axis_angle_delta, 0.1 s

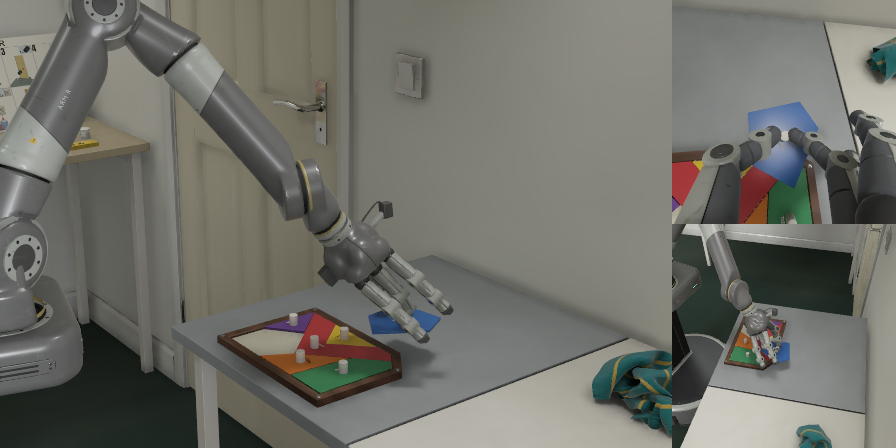R 682 -60 94, 61 -2 -79, 12 -99 12, 8, tips 0 -16 175, 30 95 176, 0 16 178, -30 98 175. Camera -61 -1603 812, 36 88 -32, 93 -38 0

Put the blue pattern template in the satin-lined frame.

position: -2.6 1.8 -0.1; rotation: -0.01 0.03 -1.00 9.3; gripper: 0.0; thumb: 0.0 2.1 -1.0; index: 0.0 0.0 0.0; middle: 0.0 -3.4 -1.8; ring: 0.0 -0.2 0.0
